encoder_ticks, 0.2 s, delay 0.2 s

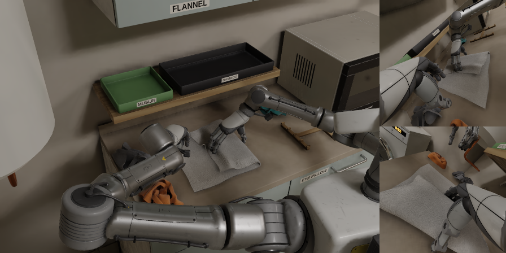R joints 71 17 -51 68 94 -71 -46, 675 115 16, -1 7 -100, -19 98 7, 104, tips 8 -18 129, 25 121 129, 6 122 130, -11 120 127. L joints 31 105 -40 138 62 -26 39, 536 334 151, 22 -13 -97, -83 50 -26, 59, tips 12 -13 134, 25 -89 136, 7 -89 135, -12 -89 131. Torso joints 661. Base. Camera -419 521 996, 78 -18 -61, -23 -97 -1
2856,2236,1463,2826,3113,1238,1524,104,8,-18,129,25,121,129,6,122,130,-11,120,127,2400,3239,1597,3618,2752,1757,2495,59,12,-13,134,25,-89,136,7,-89,135,-12,-89,131,661,0,0,2048

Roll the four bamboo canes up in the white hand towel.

2856,2244,1467,2831,3116,1232,1524,104,8,-14,131,25,113,134,6,115,135,-11,115,131,2400,3238,1597,3618,2752,1757,2495,59,13,-13,134,25,-89,136,7,-89,135,-11,-90,131,661,0,0,2048
